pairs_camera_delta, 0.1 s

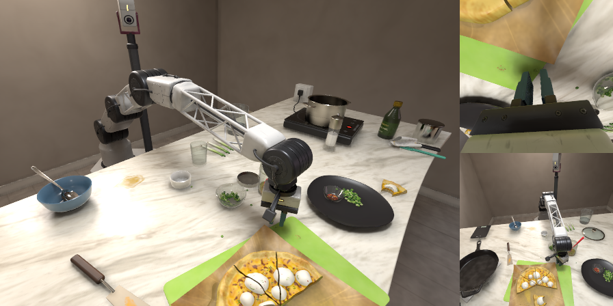R 133 182 645, -3 87 49, -96 -17 24, 17. Camera 508, 3 -87 -49

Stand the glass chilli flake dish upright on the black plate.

position x=+0 y=+5 z=+3
